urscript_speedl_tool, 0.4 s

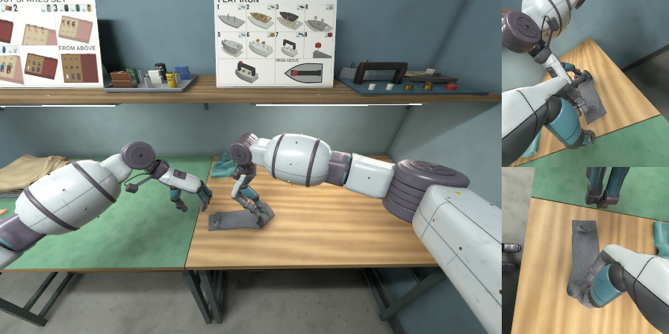R 24 560 468, 58 75 -31, -67 66 34, 0, tips 16 44 153, 26 63 155, 6 64 155. L -207 524 456, 3 100 1, -99 3 -15, 44, tips 21 -26 153, 30 -91 155, 6 -90 155. Base. Head 0 37. Camera 1403, 0 60 80, 100 0 0

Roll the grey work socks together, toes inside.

speedl(in_tool([0.002, 0.047, 0.022, 0.35, -0.08, -0.08]), a=5) # right
rq_move(255) # right
set_thumb([0.000, 0.000, 0.000]) # right
set_index([0.000, 0.000, 0.000]) # right
set_middle([0.000, 0.000, 0.000]) # right
speedl(in_tool([0.000, 0.000, 0.000, 0.00, 0.00, 0.00]), a=5) # left
rq_move(159) # left
set_thumb([0.000, 0.000, 0.000]) # left
set_index([0.000, 0.000, 0.000]) # left
set_middle([0.000, 0.000, 0.000]) # left
set_base([0.000, 0.000, 0.000])
set_head([0.00, 0.00])
